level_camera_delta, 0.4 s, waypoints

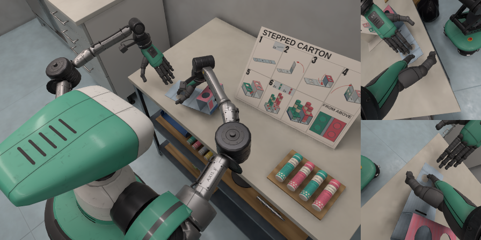R -16 850 682, 26 94 -22, -69 34 64, 61, tips 90 72 72, 27 143 96, 3 153 102, -18 145 98, -39 124 84. L -219 815 841, -30 93 22, -76 -37 53, 62, tips 90 -72 73, 26 -143 97, 4 -154 102, -18 -147 96, -39 -125 83. Base. Camera 878, -8 82 57, 99 10 0

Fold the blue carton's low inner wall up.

R497482499494500496496t500500500i500500500m505492507l500500499 L482526516492500489500t500500500i500500500m500498497r500500499l500500500 B500500500
